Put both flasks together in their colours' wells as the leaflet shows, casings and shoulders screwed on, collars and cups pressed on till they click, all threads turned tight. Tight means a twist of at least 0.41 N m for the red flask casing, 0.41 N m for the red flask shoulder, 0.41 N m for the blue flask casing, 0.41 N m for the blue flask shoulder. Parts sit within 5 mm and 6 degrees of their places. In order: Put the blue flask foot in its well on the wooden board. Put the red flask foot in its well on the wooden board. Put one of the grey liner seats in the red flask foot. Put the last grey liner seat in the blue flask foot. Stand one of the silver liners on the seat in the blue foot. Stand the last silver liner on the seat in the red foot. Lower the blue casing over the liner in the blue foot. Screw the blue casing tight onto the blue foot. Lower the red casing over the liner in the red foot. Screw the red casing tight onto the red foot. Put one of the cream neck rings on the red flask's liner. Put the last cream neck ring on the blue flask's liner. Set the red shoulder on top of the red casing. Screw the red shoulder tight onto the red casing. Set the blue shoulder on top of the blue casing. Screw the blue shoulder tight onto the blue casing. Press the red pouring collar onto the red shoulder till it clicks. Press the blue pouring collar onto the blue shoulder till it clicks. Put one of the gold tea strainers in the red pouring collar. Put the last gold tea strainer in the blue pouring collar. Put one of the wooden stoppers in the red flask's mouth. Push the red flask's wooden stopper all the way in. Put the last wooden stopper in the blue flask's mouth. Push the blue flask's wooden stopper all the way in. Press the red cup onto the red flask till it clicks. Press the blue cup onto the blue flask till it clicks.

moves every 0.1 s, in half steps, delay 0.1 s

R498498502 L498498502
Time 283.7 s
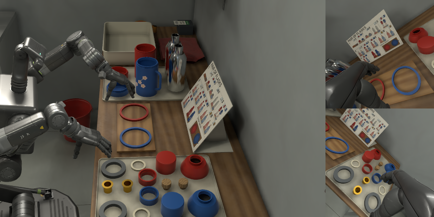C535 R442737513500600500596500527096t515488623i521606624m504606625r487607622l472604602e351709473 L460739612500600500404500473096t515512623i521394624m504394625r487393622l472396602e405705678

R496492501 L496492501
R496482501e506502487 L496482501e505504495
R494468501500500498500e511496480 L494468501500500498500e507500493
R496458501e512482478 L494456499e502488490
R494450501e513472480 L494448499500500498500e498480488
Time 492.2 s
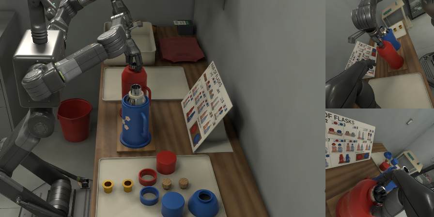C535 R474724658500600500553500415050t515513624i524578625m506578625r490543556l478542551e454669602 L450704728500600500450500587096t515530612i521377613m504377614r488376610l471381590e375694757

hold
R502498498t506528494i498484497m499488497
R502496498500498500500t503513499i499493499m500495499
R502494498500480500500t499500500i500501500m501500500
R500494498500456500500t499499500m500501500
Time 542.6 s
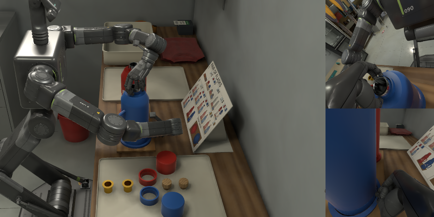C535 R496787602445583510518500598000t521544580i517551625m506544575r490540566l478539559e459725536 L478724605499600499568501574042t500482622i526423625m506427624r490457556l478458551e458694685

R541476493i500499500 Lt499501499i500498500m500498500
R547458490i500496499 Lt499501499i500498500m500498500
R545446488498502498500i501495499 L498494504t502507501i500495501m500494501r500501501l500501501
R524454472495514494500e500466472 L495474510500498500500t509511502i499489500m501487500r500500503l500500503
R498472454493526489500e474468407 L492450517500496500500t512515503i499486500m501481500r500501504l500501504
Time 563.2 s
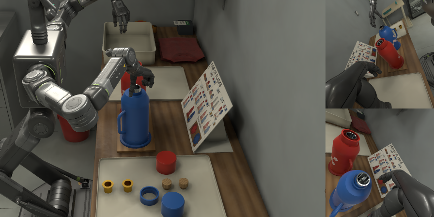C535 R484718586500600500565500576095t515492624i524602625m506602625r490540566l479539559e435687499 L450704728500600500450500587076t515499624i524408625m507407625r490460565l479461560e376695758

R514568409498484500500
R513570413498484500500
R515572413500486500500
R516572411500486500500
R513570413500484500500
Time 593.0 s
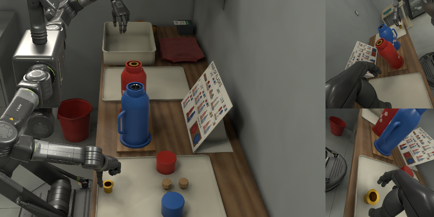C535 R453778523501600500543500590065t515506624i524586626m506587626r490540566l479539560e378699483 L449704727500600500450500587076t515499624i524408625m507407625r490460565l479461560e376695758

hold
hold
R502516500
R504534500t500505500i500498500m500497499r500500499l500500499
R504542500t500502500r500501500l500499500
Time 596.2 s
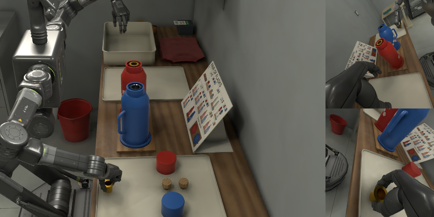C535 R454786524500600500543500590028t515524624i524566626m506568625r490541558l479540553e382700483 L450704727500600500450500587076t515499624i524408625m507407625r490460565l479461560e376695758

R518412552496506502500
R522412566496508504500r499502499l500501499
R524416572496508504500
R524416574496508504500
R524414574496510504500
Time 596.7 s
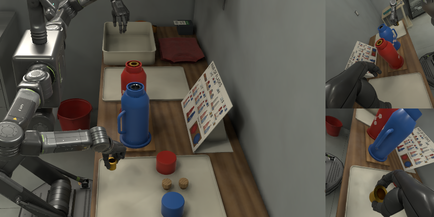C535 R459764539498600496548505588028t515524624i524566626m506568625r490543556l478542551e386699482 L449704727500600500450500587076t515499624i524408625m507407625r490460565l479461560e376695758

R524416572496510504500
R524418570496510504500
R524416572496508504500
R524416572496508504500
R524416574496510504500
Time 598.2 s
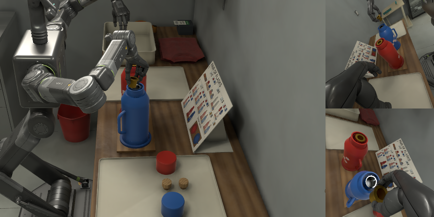C535 R476706597485598484566522572028t515524624i524566626m506568625r490543556l478542550e445671514 L450704728500600500450500587076t515499624i524408625m507407625r490460565l479461560e376695758

R513524535500504502500e521498532
R505522506
hold
R498500496
hold
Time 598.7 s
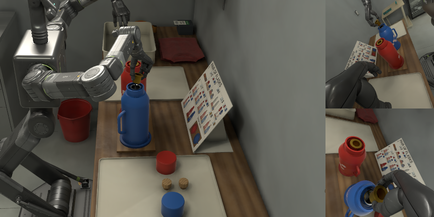C535 R480709607483597483569524568028t515524624i524566626m506568625r490543556l478542550e451669523 L450704728500600500450500587076t515499624i524408625m507407625r490460565l479461560e376695758

hold
hold
R498498496
R497498494
hold
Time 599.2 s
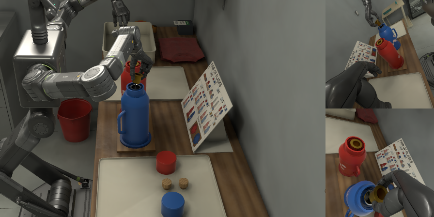C535 R479709607483597483569524569028t515524624i524566626m506568625r490543556l478542550e451669523 L450704728500600500450500586076t515499624i524408625m507407625r490460565l479461560e376695758

hold
hold
R496506496502500498500
R494514496504500496500
R492520495504500494500
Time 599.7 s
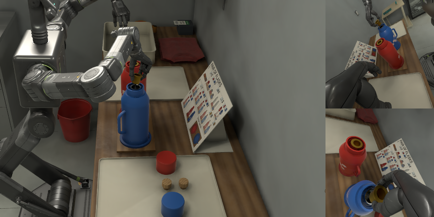C535 R479710607484597484569523569028t515524624i524566626m506568625r490543556l478542550e451669522 L450704728500600500450500587076t515499624i524408625m507407625r490460565l479461560e376695758

R492518495504500496500
R496514496t502512497i499493497
R500510498
R502508502
R504506504
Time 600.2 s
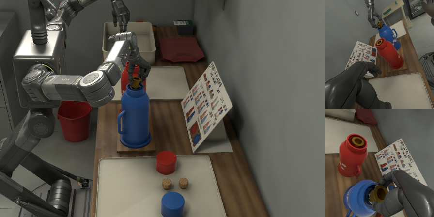C535 R478715607486598486569520569028t516524624i524566625m506567625r490543556l478542550e450672520 L450704728500600500450500587076t515499624i524408625m507407625r490460565l479461560e376695758

R504504502
R504502500502500498500
R500500498509500491500
R495500494515500485500
R491502489518502481500
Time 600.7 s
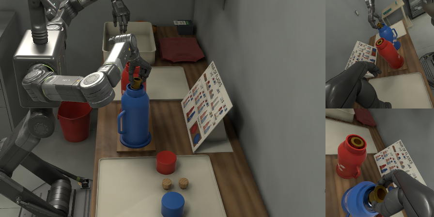C535 R479716607491599492570512570028t516524624i524566625m506567625r490543556l478542550e449674517 L450704728500600500450500587076t515499624i524408625m507407625r490460565l479461560e376695758

R491504489518502481500
R493504489515500485500
R495504492511498489500
R496506496506500495500
R498506498
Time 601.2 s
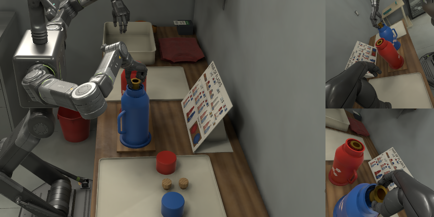C535 R477717606503600503571496570028t516524624i524566625m506567625r490543556l478542550e445678510 L450704728500600500450500587076t515499624i524408625m507407625r490460565l479461560e376695758

R500504498
hold
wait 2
Rt501506499i499497499m500497499
R500496498t500499500i500499500m500499500
R500494498i500501500m500501500
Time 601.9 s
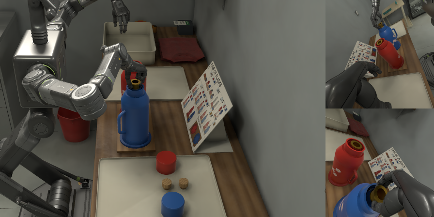C535 R477718606503600503571495570028t516524624i524566625m506567625r490543556l478542550e444678510 L450704728500600500450500587076t515499624i524408625m507407625r490460565l479461560e376695758

Rt500499500i500502500m500502500
Rt500499500i500503500m500503500
Rt500498500i500503500m500503500
R500496496t500492500i500509500m500509500r500499504l500498503
R501492494t500487500i500514500m500514500l500499503
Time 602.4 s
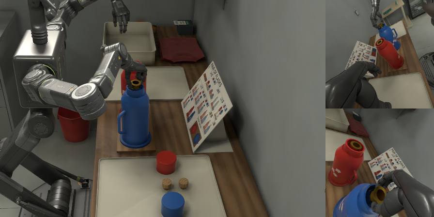C535 R477717606503600503571496570035t515520624i524570625m506571625r490543556l478542551e444678510 L450704728500600500450500587076t515499624i524408625m507407625r490460565l479461560e376695758

R505474486t500487500i500514500m500514500r500498507l501498506e491490493
R512460473500498500500t500492500l501499503e481486486
R525470442500496500500t500497500r500501503
R537498415498494500500r500500502l500500502
R543526401498494502500r500500502
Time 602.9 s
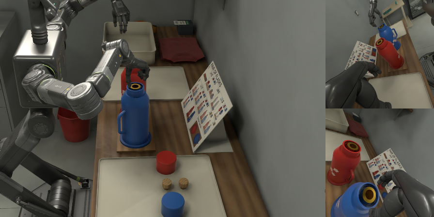C535 R480711601503600503570496571064t515507624i524585625m506586625r490541563l478540556e440677506 L450705728500600500450500586076t515499624i524408625m507407625r490460565l479461560e376695758

R542546405500494502500r500499503
R539562415500494502500r500500501l500500502
R537572423498494500500r500499501
R535576425498496500500l501500501e464528475
R535576425498496500500
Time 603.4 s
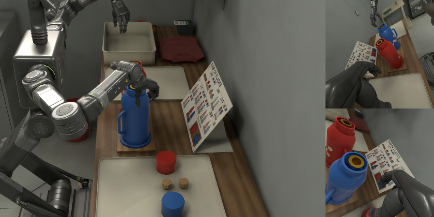C535 R490724577502600502566497575064t515507624i524586625m506586625r490541566l478540559e430689495 L450704727500600500450500587076t515499624i524408625m507407625r490460565l479461560e376695758

R535576425498496500500
R535576425500496500500
R535576425500496500500
R535576425498494500500
R534576427498494500500
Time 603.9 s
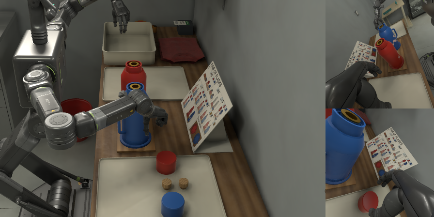C535 R499744558501600502563498577064t515507624i524586625m506586625r490540566l479540559e423696491 L450704728500600500450500587076t515499624i524408625m507407625r490460565l479461560e376695758

R534574427498496500500
R535576425498496500500
R535576425498494500500
R534574427
R530568434498496500500e523520514
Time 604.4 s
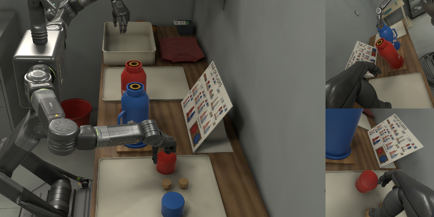C535 R509766536500600501559499581064t515507624i524586625m506586625r490540566l479540559e426703493 L450704727500600500450500587076t515499624i524408625m507407625r490460565l479461560e376695758

R520556454e523516514
R512542473498498500500
R505524488
hold
hold
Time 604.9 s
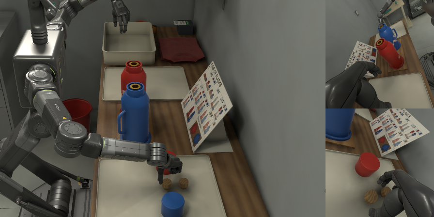C535 R513778528500600500558500582064t515507624i524586625m506586625r490540566l479540559e429707495 L450704727500600500450500587076t515499624i524408625m507407625r490460565l479461560e375695758

R500498500500500500500
R500498500
R500500500t500503500i500496500m500497500
R500508500t500505500i500495500m500495500
R500520502m500495500
R500526502m500499500
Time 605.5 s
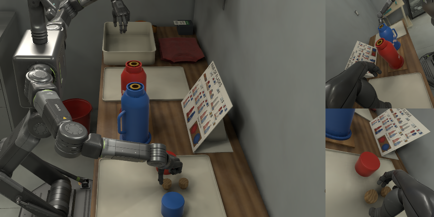C535 R513779528500600500558500582057t515510624i524582625m506583625r490540566l479540559e430708496 L450704727500600500450500587076t515499624i524408625m507407625r490460565l479461560e375695758

R500528500t500509499i499495500m500496499r500501498l500500499
R500530500t500501500i500499500m500499500r500501500l500499500
R500530502i500501500
R500518500r500500501
hold
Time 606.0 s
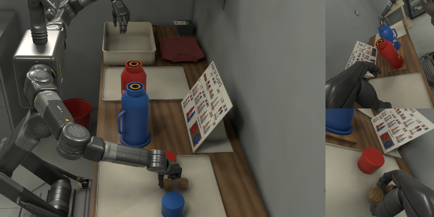C535 R513786528500600500558500582051t515514624i524579625m506580625r490541566l479539559e431710497 L450704727500600500450500587076t515499624i524408625m507407625r490460565l479461560e375695758

hold
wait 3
R500498502
hold
hold
hold
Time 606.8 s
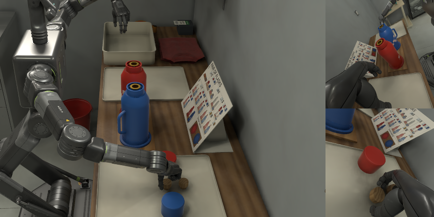C535 R513787528500600500558500582053t515512624i524581625m506581625r490541566l479539559e431711497 L450704727500600500450500587076t515499624i524408625m507407625r490460565l479461560e375695758

Rt500506500i500494500m500494500
Rt500512500i500489500m500489500
Rt500512500i500488500m500488500
Rt500511500i500488500m500488500
Rt500500499i500498500m500499499
Rt500508498i499499499m500498498r500500499
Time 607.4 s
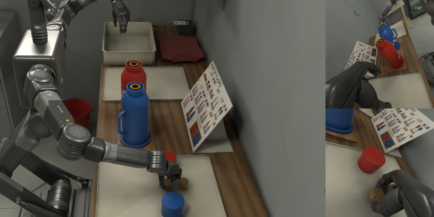C535 R514787528500600500558500582034t515520625i524569626m506569626r490541566l479539559e431711497 L450704727500600500450500587076t515499624i524408625m507407625r490460565l479461560e375695758

Rt501517496i499496498m500495497r500500497l501500497
Rt502521495i499493498m500492497
Rt502518495i499491498m500491497r500500497
Rt502519495i498489498m500489497r500500497l501501497
hold
Rr500500497
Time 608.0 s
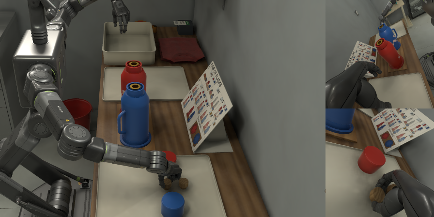C535 R513787528500600500558500582032t516523624i524570625m506570625r490540562l479539555e431711497 L450704727500600500450500587076t515499624i524408625m507407625r490460565l479461560e375695758

Rt501519495r500500497l500500498
hold
R500484502r500501497l500500498
R497458506
R494432522
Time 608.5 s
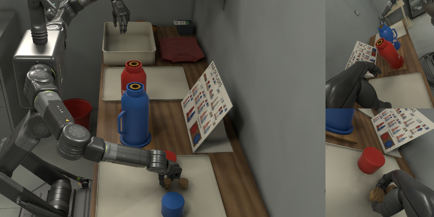C535 R513784529500600500558500582032t516523624i524570625m506570625r490541557l479540552e430709496 L450704727500600500450500587076t515499624i524408625m507407625r490460565l479461560e375695758

R486418543498500502500r499501499l500501499e489458487
R481412563496498504500
R480412573496500504500
R479416577496500504500r500502499l500501500
R478418574496500506500
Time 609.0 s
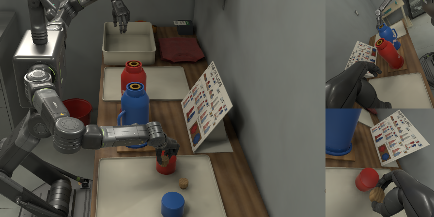C535 R509762544498600496558504582032t516523624i524570625m506570625r490542556l478541551e429700494 L450704728500600500450500586076t515499624i524408625m507407625r490460565l479461560e376695758

R477418576496500506500
R480418575496500504500e521466514
R479416577496500504500e527460518
R480416575496500504500
R477418576496500504500
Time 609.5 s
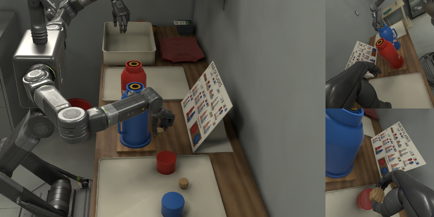C535 R504743562495600492557509581032t516523624i524570625m506570625r490543556l478541551e432693497 L450704727500600500450500587076t515499624i524408625m507407625r490460565l479461560e376695758

R478418574496500504500
R480418575496500504500
R480416575496500504500
R480418575498500504500e534446547
R477418576498500504500
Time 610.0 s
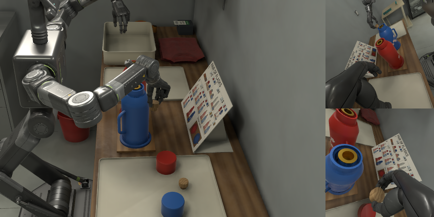C535 R498719584492599488557515581032t516523624i524570625m506570625r490543556l478541551e443680508 L450704728500600500450500587076t515499624i524408625m507407625r490460565l479461560e376695758

R475426582496500504500
R472438590494500503500
R472456598494500505500
R471474604494500505500e535458583
R471486606494500505500e531460587
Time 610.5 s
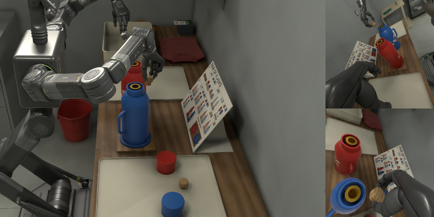C535 R491705608488598483557521580032t516523624i524570625m506570625r490543556l478541551e453668526 L450704728500600500450500587076t515499624i524408625m507407625r490460565l479461560e376695758

R469492608494500503500e528466593
R467494608496500504500e526472599
R467496606496500504500e519476602
R469496606494500505500e513478607
R469498606494500505500
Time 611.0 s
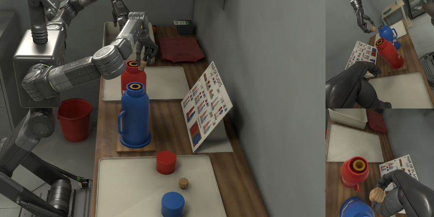C535 R483704634484596477556528578032t516523624i524570625m506570625r490543556l478541551e458661547 L450705728500600500450500587076t515499624i524408625m507407625r490460565l479461560e376695758

R469496606494500503500
R469496604496500504500
R473504582496500504500
R484520549e495504556
R492524519
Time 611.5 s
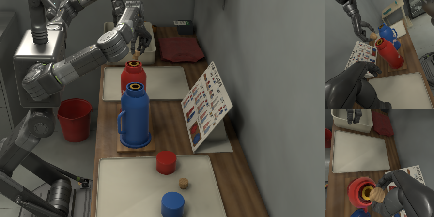C535 R476705659480594472554535577032t516523624i524570625m506570625r490543556l478541551e458659575 L450705728500600500450500586076t515499624i524408625m507407625r490460565l479461560e376695758

R498514502
hold
hold
hold
R497506494502500504500t501521495i499489497m500489496
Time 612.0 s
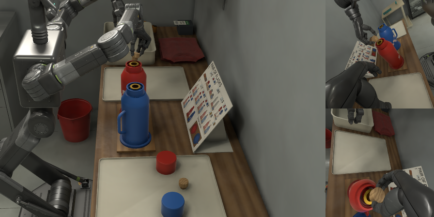C535 R475708660480594472554534577032t516523624i524570625m506570625r490543556l478541551e458660577 L450704728500600500450500587076t515499624i524408625m507407625r490460565l479461560e376695758

R495516490501502506500i499488497
R497518490t501521494m499488496
R498512496t501522494i499489497
R500506500
R500504502
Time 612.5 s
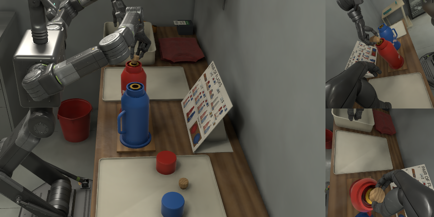C535 R475711660477594473554535576031t515523624i525569625m505570625r490543556l478541551e460662576 L450704728500600500450500587076t515499624i524408625m507407625r490460565l479461560e376695758

R502504502 L498498498
R502502502
R502502500
R500502498502500498500
R499502494511500493500
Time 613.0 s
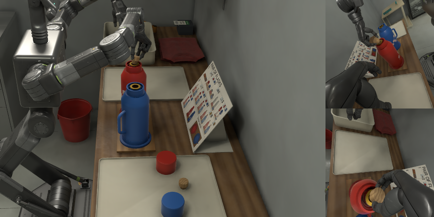C535 R475712661478594473554535577031t515523624i525569625m505570625r490543556l478541551e460663576 L450704728500600500450500587076t515499624i524408625m507407625r490460565l479461560e376695758

R495502490519500488500
R491500485526500482500
R489500483530500478500e497488436
R489502483528500480500
R491502487523500484500
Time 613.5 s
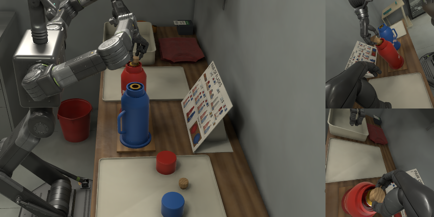C535 R474713658493600494558509581031t515523624i525569625m505570625r490543556l478541551e460661562 L450704727500600500450500587076t515499624i524408625m507407625r490460565l479461560e376695758

R495504492515500489500
R498506496t503522494
hold
R500506498
hold
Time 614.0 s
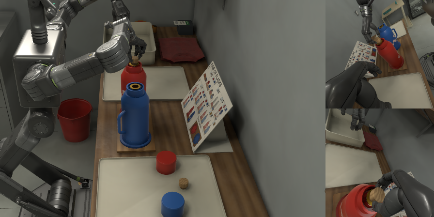C535 R474713658498600501558501582031t515523624i525569625m505570625r490543556l478541551e460661558 L450704728500600500450500587076t515499624i524408625m507407625r490460565l479461560e376695758

hold
R500500496t502511498i499495499m500494498
R498496498t499500500i500499500m500499500
R500496498t500499500i500501500m500501500
R500494498t500499500i500502500m500502500
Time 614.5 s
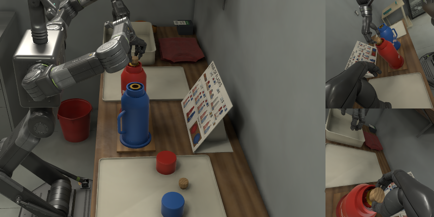C535 R474713658497600501558501582034t514521624i525570625m505571626r490543556l478541551e460661558 L450704728500600500450500587076t515499624i524408625m507407625r490460565l479461560e376695758

R500488498t500499500i500502500m500502500
R500480498t500498500i500503500m500503500
R500476500t500493500i500507500m500507500r500498503l500499501
R502476500i499507500m501507500r500499503l501498505
Rr500498506l500499504
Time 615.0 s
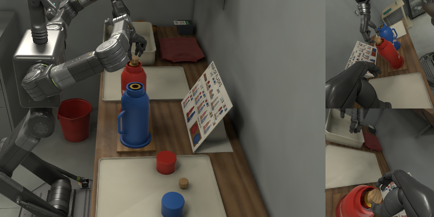C535 R474709658497600501558501582044t515517624i525576625m505577626r490542557l478541552e459660558 L450704728500600500450500587076t515499624i524408625m507407625r490460565l479461560e376695758

R500494498l500499503
Rl500500502
Rr500500502
Rr500500502l501500502
Rr500500502
Rr500500502l500500502
R498498496l500500502
Rr500499501
